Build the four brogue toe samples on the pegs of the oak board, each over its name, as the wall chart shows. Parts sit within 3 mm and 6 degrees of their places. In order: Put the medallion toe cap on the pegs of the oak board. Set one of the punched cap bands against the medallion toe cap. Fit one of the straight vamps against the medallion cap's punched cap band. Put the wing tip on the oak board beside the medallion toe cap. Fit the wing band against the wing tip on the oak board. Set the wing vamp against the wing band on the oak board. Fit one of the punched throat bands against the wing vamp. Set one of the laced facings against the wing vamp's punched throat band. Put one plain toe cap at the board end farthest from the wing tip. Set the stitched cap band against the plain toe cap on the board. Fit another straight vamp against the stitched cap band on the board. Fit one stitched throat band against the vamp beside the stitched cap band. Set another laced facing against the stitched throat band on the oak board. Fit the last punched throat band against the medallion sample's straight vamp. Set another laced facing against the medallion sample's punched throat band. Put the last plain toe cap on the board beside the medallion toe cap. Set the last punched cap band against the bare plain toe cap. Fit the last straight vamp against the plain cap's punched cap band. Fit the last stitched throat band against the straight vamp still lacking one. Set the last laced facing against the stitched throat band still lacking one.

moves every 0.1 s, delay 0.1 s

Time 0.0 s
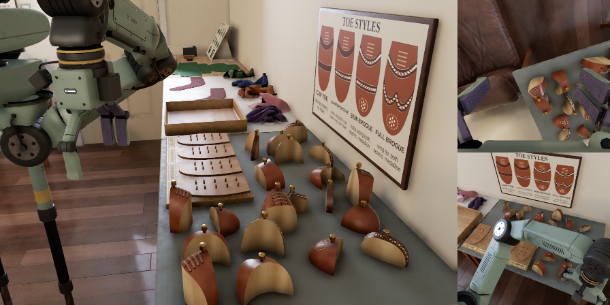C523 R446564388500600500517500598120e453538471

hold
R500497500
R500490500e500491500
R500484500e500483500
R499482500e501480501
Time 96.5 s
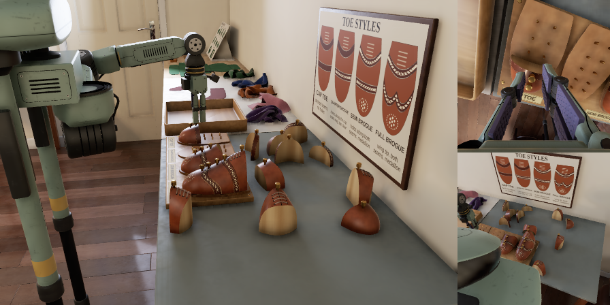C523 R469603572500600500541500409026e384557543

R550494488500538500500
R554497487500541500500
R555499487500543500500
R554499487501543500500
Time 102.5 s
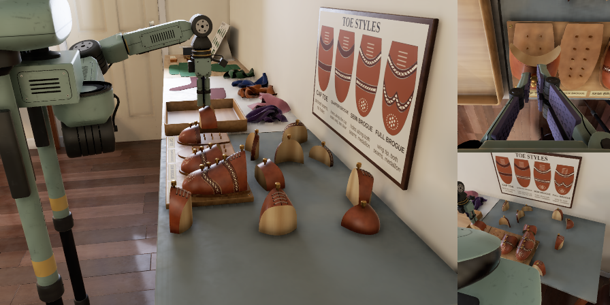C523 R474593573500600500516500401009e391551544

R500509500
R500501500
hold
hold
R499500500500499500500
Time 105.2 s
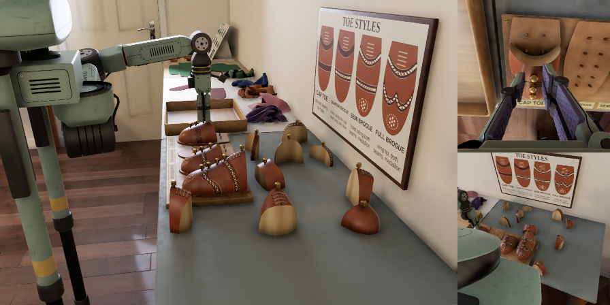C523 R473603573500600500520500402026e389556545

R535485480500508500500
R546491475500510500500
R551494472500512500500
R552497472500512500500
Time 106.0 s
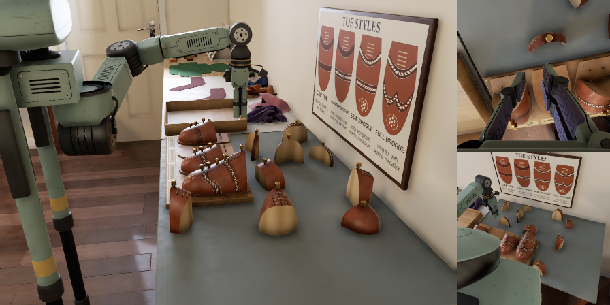C523 R508596554499600500492500400026e420551547

R522510489500505499500
R511510495
hold
hold
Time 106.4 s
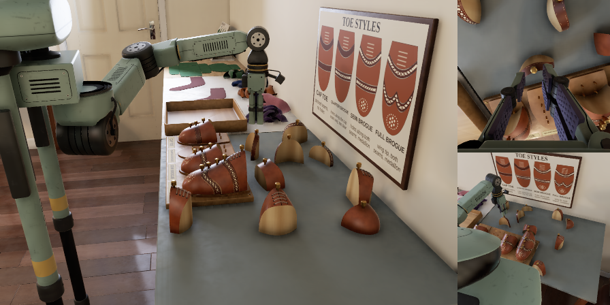C523 R519599549500600500483500401026e430552547

hold
R500507500
R500513500
R500516500
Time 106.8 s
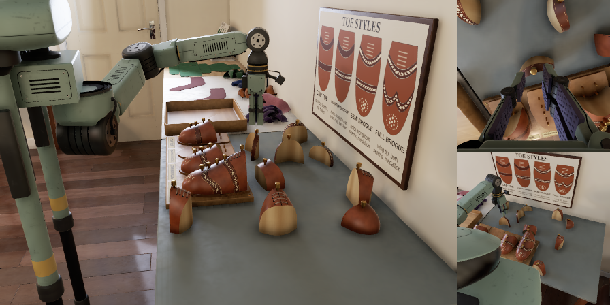C523 R519600548500600500484500401026e430553547

R500515500
R499512500
R499509500
hold
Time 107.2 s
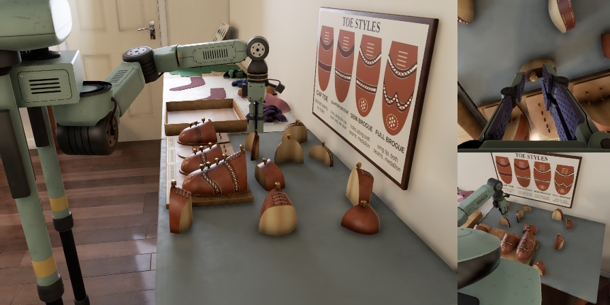C523 R519606548500600500484500401026e429556548

hold
hold
R500500500500500500474
hold
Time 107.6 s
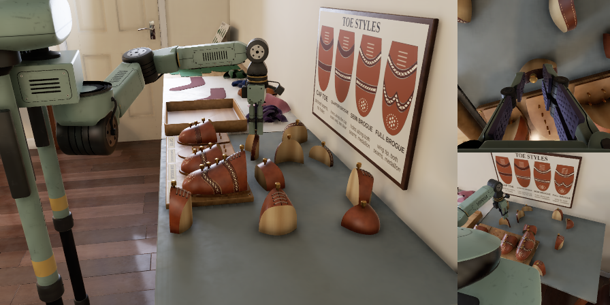C523 R518607548500600500484500401026e429556548

hold
hold
hold
hold
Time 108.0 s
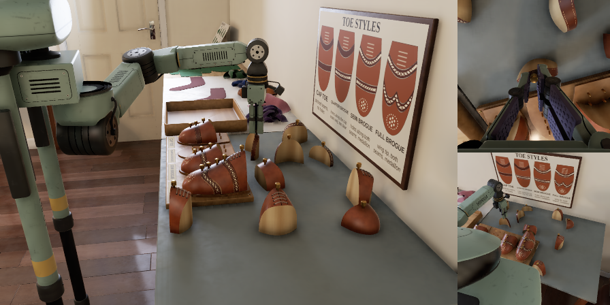C523 R519607548500600500484500401010e429556548

hold
hold
R500491500
R500477500
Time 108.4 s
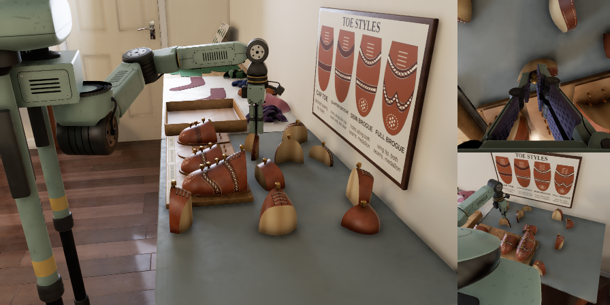C523 R518607548500600500484500401009e429556548

R500460500
R500445500
R500440500500498500500
R498445501500495500500
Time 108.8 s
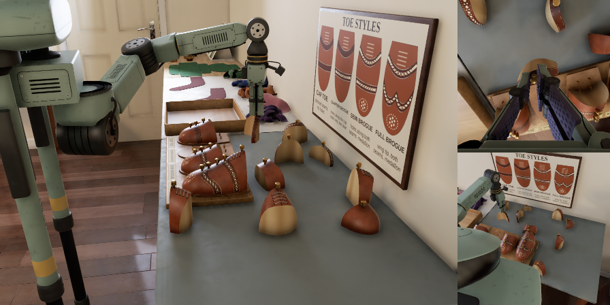C523 R518588548500600500484500401009e430549545

R494461504500485501500
R488478509500472501500
R484492511501463500500
R482498512501458500500
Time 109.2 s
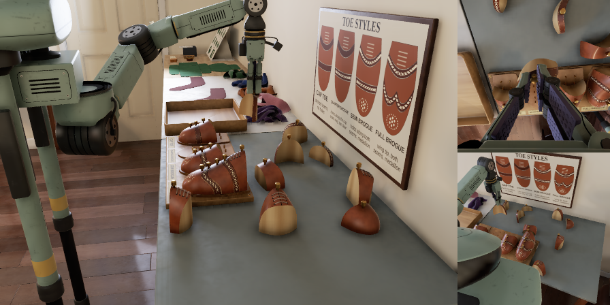C523 R515574551500600500513500401009e430540542

R481500512500456500500
R481500513499457500500e482495499
R481500513500456500500e484504503
R482500512500456500500e485506504
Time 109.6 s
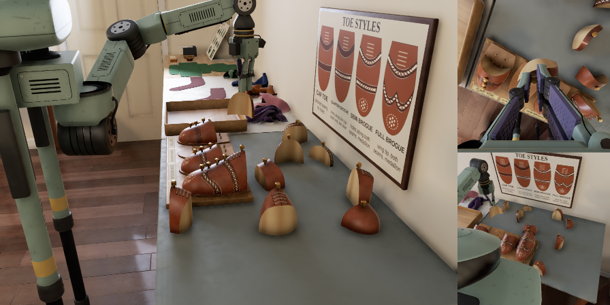C523 R507574556500600500569500428009e422536541

R482500512500457500500e486508505
R482500512500456500500e486506504
R481500513500456501500e486506503
R482500512500457501500e487505502
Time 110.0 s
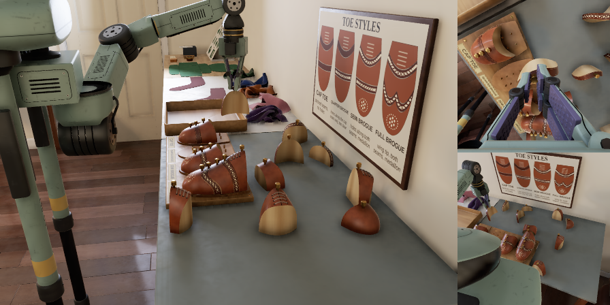C523 R499574561500600500599500483009e416539543

R482500512500456500500e485503501
R482500512500457500500e485502500
R481499512500456500500e486503500
R481500512500456500500e486504500
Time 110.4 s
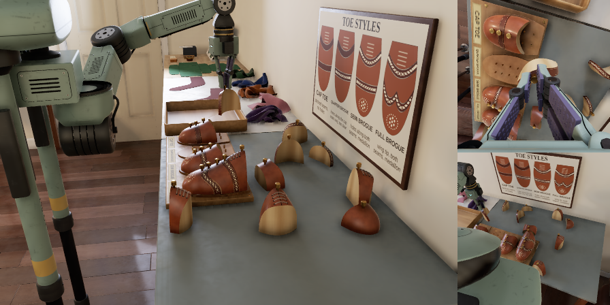C523 R492574566500600500589500545009e410541543

R482500512500456500500e486501499
R482500512500457500500e487502500
R483504512500460500500e487502500
R487513509500468500500e487504500
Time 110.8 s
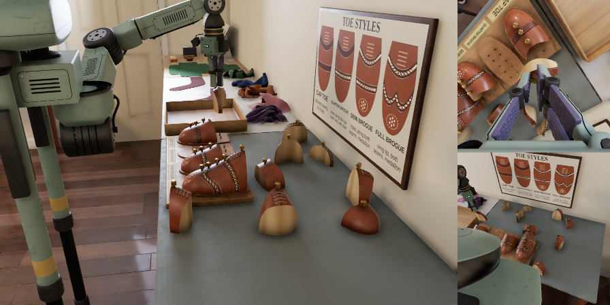C523 R484574571500600500545500589009e404542543

R491528506500478501500e487504499
R495545503500489501500e487511502
R498548501500497500500
R500539500
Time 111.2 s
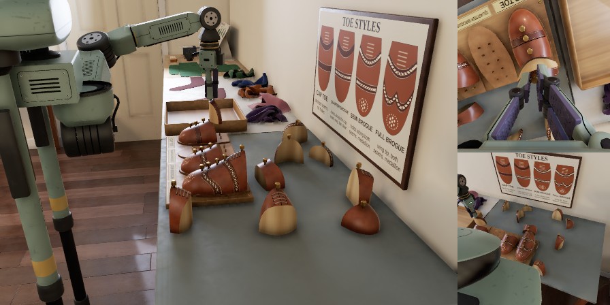C523 R480588574499600500520500598009e398544543

R500522500
R500509500
hold
hold
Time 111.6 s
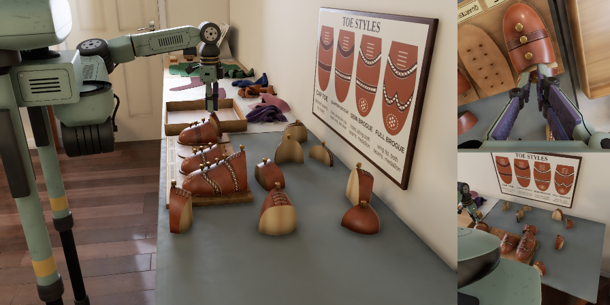C523 R480596574500600500520500598009e396549545

hold
R499500500
R498502500500502500500
R498505500500504500500
R499506500
R500506500
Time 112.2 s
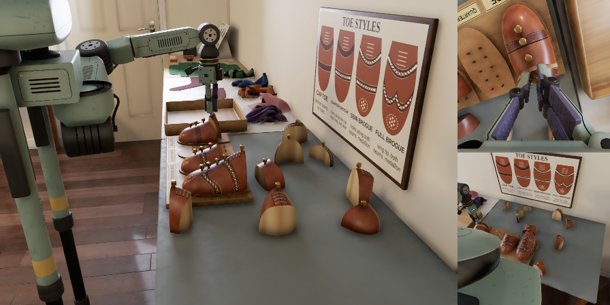C523 R480598574500600500523500597009e396550545

R500505500
R500505500
R500506500
R500505500
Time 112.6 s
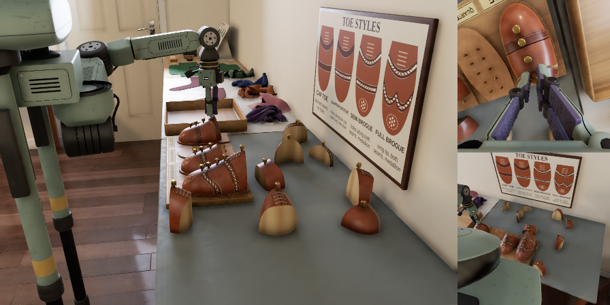C523 R480600574500600500523500597009e395551545

R500503500
hold
hold
R500500500500500500517
hold
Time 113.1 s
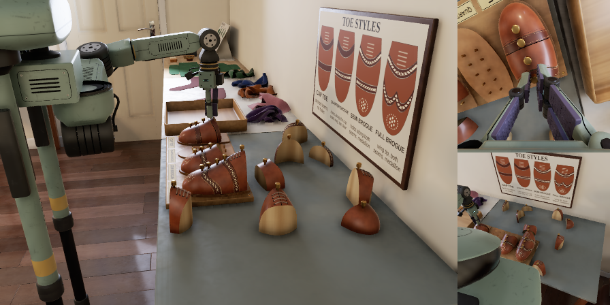C523 R480601574500600500523500597009e395552545

hold
hold
hold
hold
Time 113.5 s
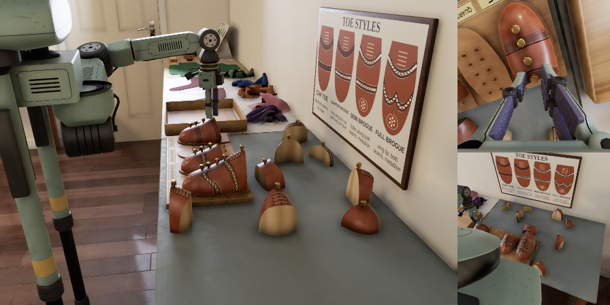C523 R480601574500600500523500597027e395552545

hold
R503494497500501500500
R508485491500502500500
R519482479500506500500
R532487465500510500500
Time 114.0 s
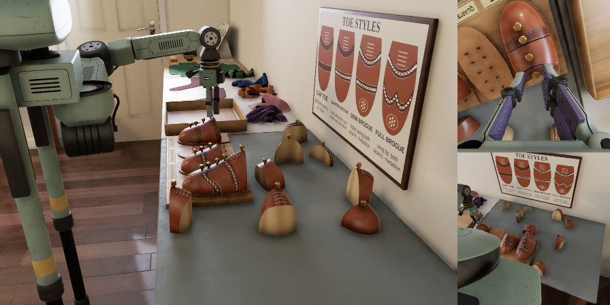C523 R481599572500600500525500597026e396550545

R541494455500513500500
R543496453500513500500
R544497452500514500500
R544497451500514500500e542499500
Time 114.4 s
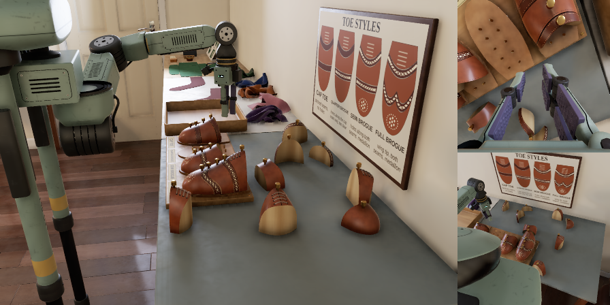C523 R497595555500600500540500591026e408547546

R544498451500514500500
R543498452500513499500
R544498451499514499500
R544497452499514500500
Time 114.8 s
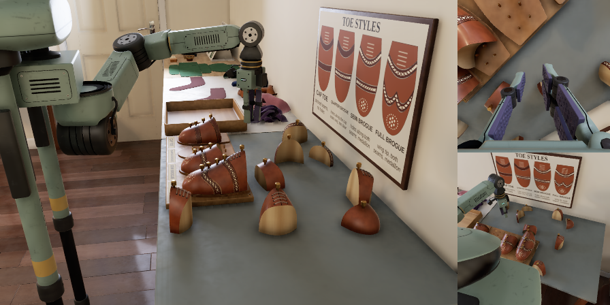C523 R515594535500600500558500581026e427545545

R545497452500514500500
R544498452500514499500
R544498451500514499500e550503479
R544497452500514499500e551505475
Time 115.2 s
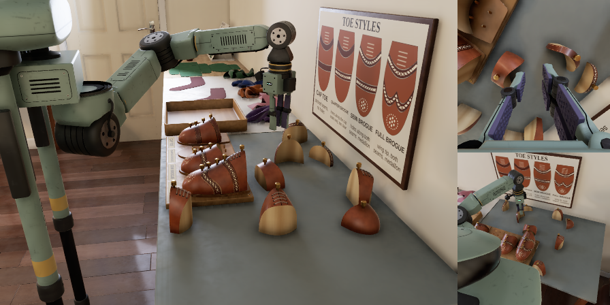C523 R534593514499600500574501568026e448544538

R544498452500513499500
R545498451500513499500
R544497452500514499500
R543497453500514499500
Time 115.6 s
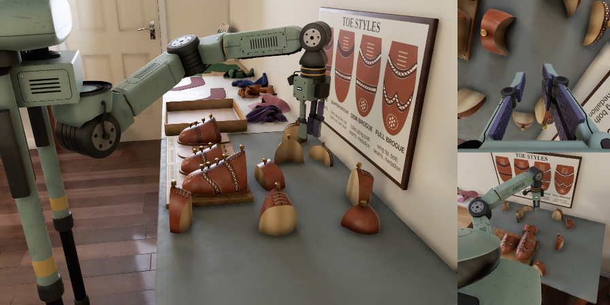C523 R553592494499600500585501552026e470546525

R542498454500513499500
R541500456500512499500
R533503464500510499500
R523508475500507499500
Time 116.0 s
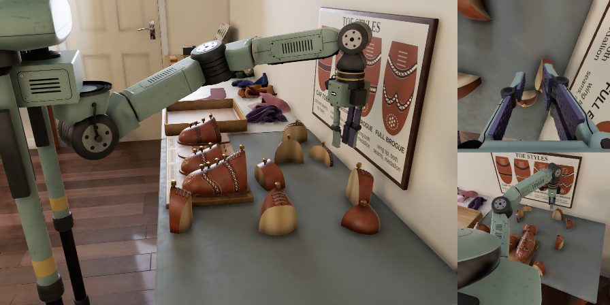C523 R570591474499600500594501534026e488548505

R514507488500504499500
R506504497500502499500
R501501500
hold
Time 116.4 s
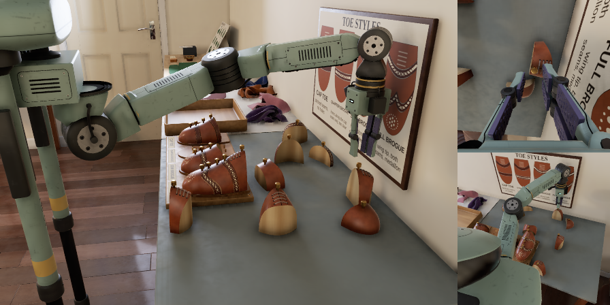C523 R577593467499600500596501527026e494550496

hold
R500504501
R500510501
R500516501
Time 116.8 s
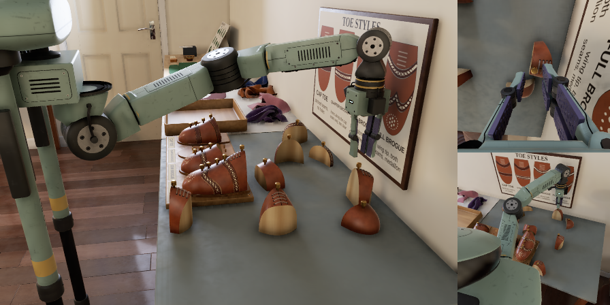C523 R577594467500600500596500527026e493550496

R500517500
R500514500
R500509500
R500505500
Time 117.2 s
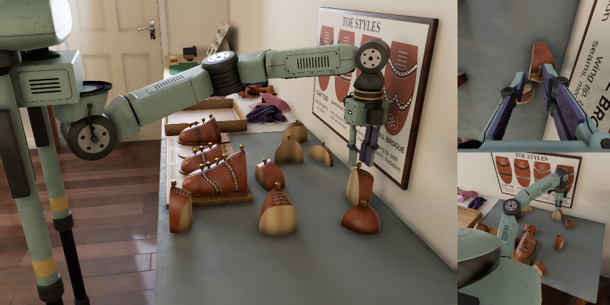C523 R577600467500600500596500527026e493553498

hold
hold
R500500500500500500474
hold
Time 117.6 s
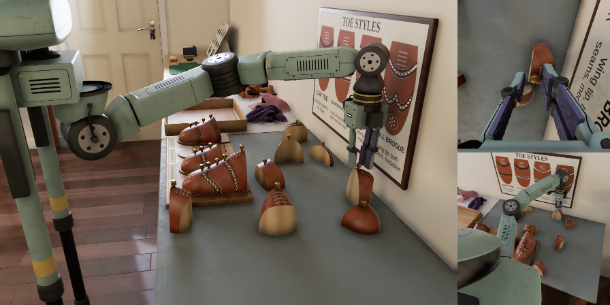C523 R577601467500600500596500527026e493554499

hold
hold
hold
hold
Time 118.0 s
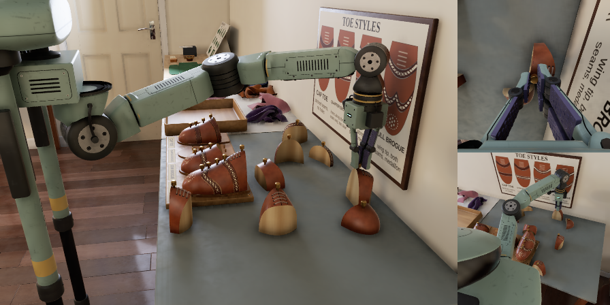C523 R577602467500600500596500527011e493554499

hold
hold
hold
R498493502500502500500
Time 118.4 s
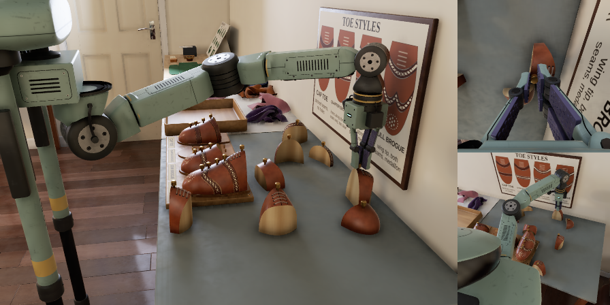C523 R577602467500600500596500527010e493554499

R496481505500505500500
R488474516500513500500
R477475530500524500500
R467479543500533500500
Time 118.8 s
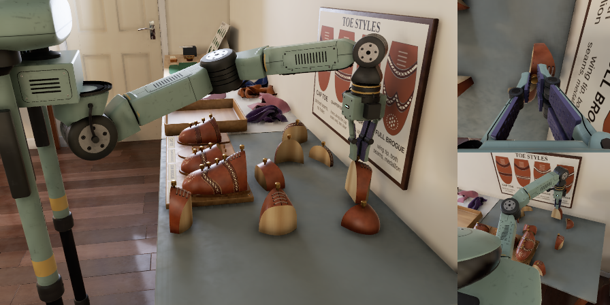C523 R575595470500600500598500519010e491551501

R463483547500538500500
R462485548500540501500
R462486549500540501500
R462487549500540501500e463504536
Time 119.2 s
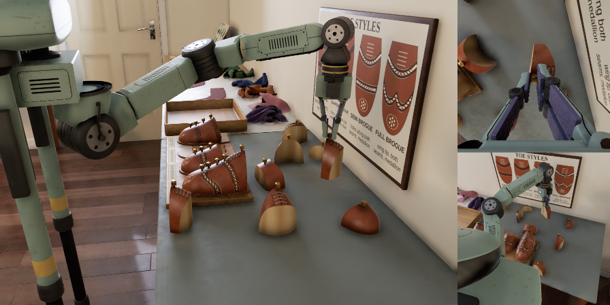C523 R560588489501600500594499467010e477547519

R461487550500540501500
R461486550500541501500
R461486550500541501500
R461486550500541501500e457493520
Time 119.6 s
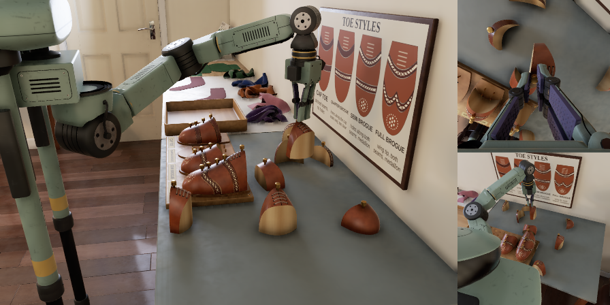C523 R544582509501600500561500421010e461548533

R462487549500540501500e457493517
R461487550500540501500e459493514
R461488550500541500500e459494512
R462489549500541500500e463497510
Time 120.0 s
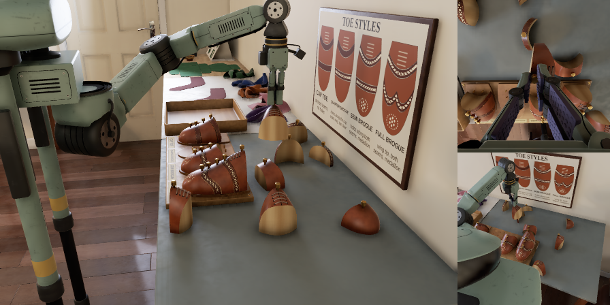C523 R528577530500600500506500400010e443546541

R462489549500541501500e463493506
R463490549500540501500e467494504
R462489550500541500500e470498504
R461490549500541500500e471496501
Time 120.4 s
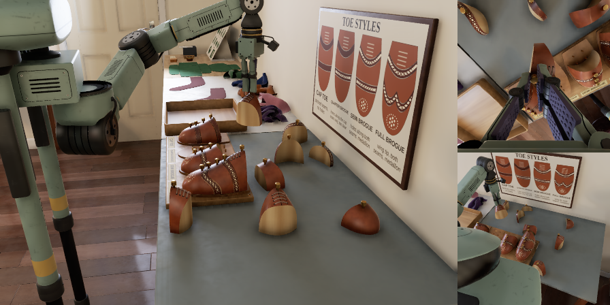C523 R512572551500600500450500414010e428544544

R461491549501541500500e476496501
R467500542501535500500e480504503
R476514532500527501500e483509504
R487531518500516501500e484507503
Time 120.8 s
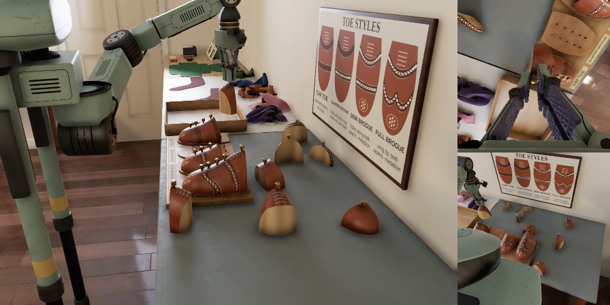C523 R496569571501600500411500454010e417544545

R495544507e484512504
R498545502500502500500
R500534500
R500519500
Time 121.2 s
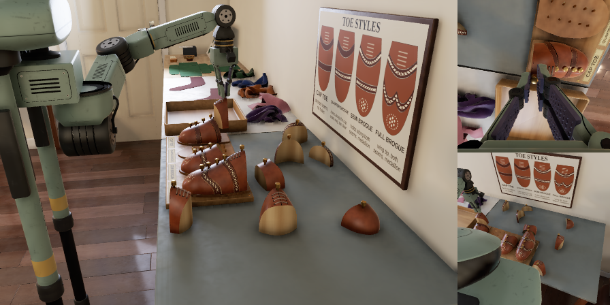C523 R492586576500600500406500467010e411550547

R500506499
hold
hold
hold
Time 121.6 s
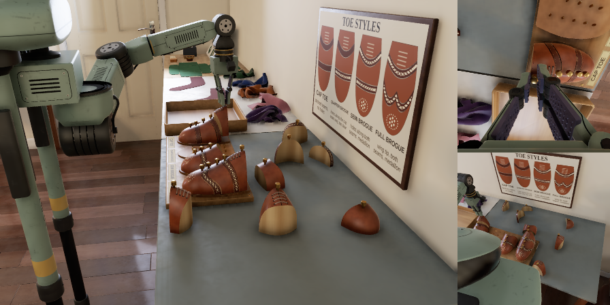C523 R492591576500600500406500467010e410552548

R499501500
R498503501
R497504501
R498504500
R499505500
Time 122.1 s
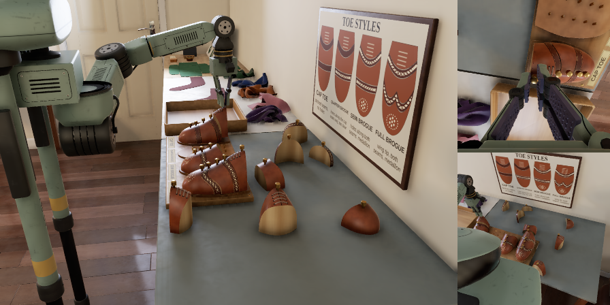C523 R491592576500600500406500467010e409553548

R500506500
R500506500
R500505500
R500504500
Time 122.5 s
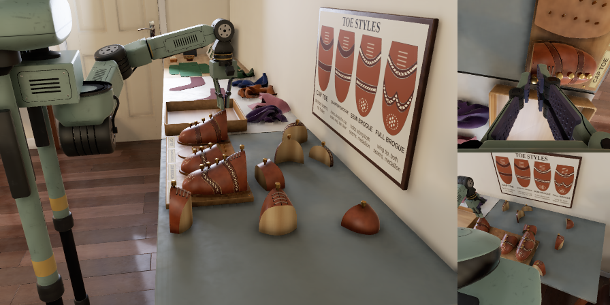C523 R491595576500600500406500467010e408554548

R500503500
hold
hold
R500500499500501500517
